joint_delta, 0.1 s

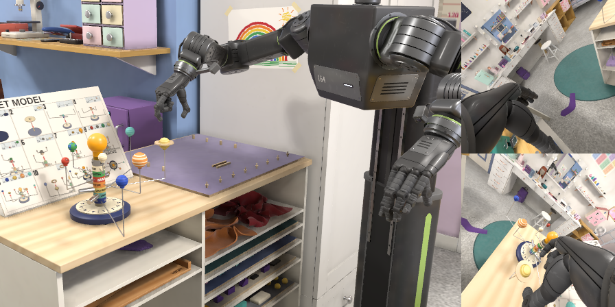R joints 44 64 -46 127 54 -72 38, 471 -218 231, 0 0 -100, 95 31 0, 40, tips 13 3 97, 13 75 98, 5 36 62, -8 34 54, -18 32 49. L joints 115 134 -113 134 66 -62 14, 287 471 216, 0 0 -100, -99 -17 0, 81, tips 13 10 103, 18 -89 104, 3 -90 105, -11 -90 102, -24 -88 86. Torso joints 809. Base. Camera 863 1104 525, -38 -89 -27, -92 38 2

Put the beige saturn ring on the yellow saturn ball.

R604549460551580475535500t500500500i500499499m500500500r500500501l500500499 L500500501500500500500500 B500500500
